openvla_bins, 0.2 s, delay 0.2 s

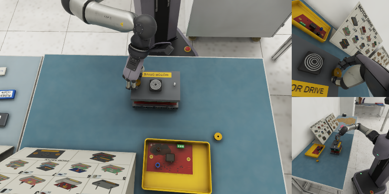R -32 -52 723, 5 35 93, -49 82 -28, 20, tips 13 23 104, 20 56 105, 5 56 105, -9 36 47. Base. Camera 775, -5 -36 -93

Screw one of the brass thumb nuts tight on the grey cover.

128 128 129 130 156 201 16 128 128 128 128 128 128 128 128 128 128 128 128 128 128 128
